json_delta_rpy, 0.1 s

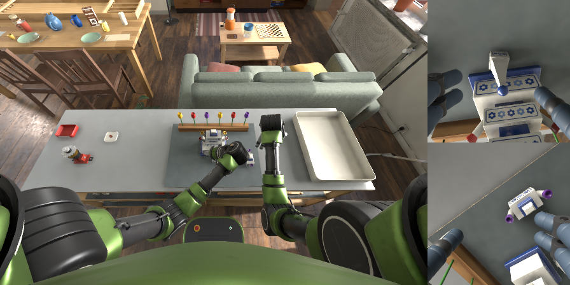R 540 -260 991, 0 0 -100, -87 50 0, 76, tips 0 -47 146, 12 46 146, -12 46 147. L 463 -16 936, 29 5 -96, 19 98 10, 77, tips 0 47 145, 12 -46 146, -12 -46 147. Base. Head 0 60. Camera 100 -1 1734, 49 0 -87, 0 -100 0

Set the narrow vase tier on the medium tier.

{"right": {"grip": 0.61}, "left": {"position": {"x": 3.9, "y": 1.0, "z": -12.4}, "rotation": {"roll": 0.0, "pitch": 0.0, "yaw": -0.2}, "grip": 0.52}}
